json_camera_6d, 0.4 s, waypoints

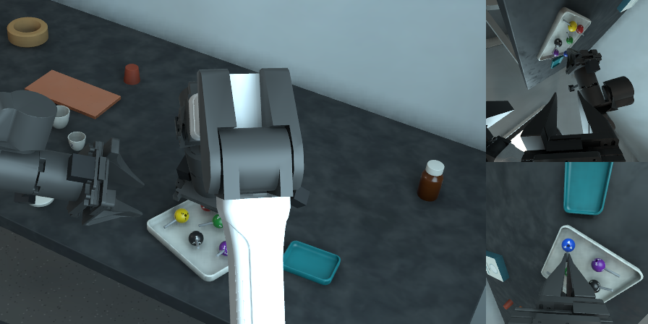R 2 89 1223, 7 52 85, -44 78 -44, 3. L -145 49 1079, 89 17 43, 2 -94 34, 38. Camera 852, 8 -79 -61
{"right": {"position": [0.002, 0.089, 1.223], "rotation": [0.894, 0.345, -0.285, -0.441, 0.783, -0.438], "gripper": 0.003}, "left": {"position": [-0.145, 0.049, 1.079], "rotation": [-0.464, 0.295, 0.836, 0.016, -0.940, 0.340], "gripper": 0.038}}

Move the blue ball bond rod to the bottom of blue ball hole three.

{"right": {"position": [-0.001, 0.094, 1.231], "rotation": [0.894, 0.345, -0.285, -0.442, 0.783, -0.438], "gripper": 0.000}, "left": {"position": [-0.145, 0.049, 1.079], "rotation": [-0.463, 0.294, 0.836, 0.016, -0.940, 0.340], "gripper": 0.038}}
